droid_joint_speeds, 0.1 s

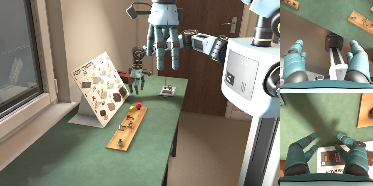R joints 107 85 -122 86 -88 75 124, 418 -537 65, 1 -1 -100, 55 84 0, 48, tips 19 -31 131, 19 34 131, -19 33 131, -19 -33 131. L joints 149 25 -127 71 -41 104 -56, 469 187 452, 0 0 -100, 0 -100 0, 112, tips 19 66 131, 19 -66 131, -19 -66 131, -19 66 131. Torso joints 576. Base. Camera 629 797 617, -16 -91 -39, -99 16 2

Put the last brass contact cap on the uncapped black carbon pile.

[-0.22, -0.43, 0.02, -0.38, 0.25, -0.15, 0.36, 0.64, 0.000, 0.016, -0.005, 0.000, -0.012, 0.000, 0.000, 0.000, 0.000, 0.000, 0.000, 0.000, 0.01, 0.00, 0.00, 0.01, 0.00, 0.00, 0.01, 0.00, 0.000, 0.000, 0.000, 0.000, 0.000, 0.000, 0.000, 0.000, 0.000, 0.000, 0.000, 0.000, 0.000, 0.000, 0.000, 0.00]
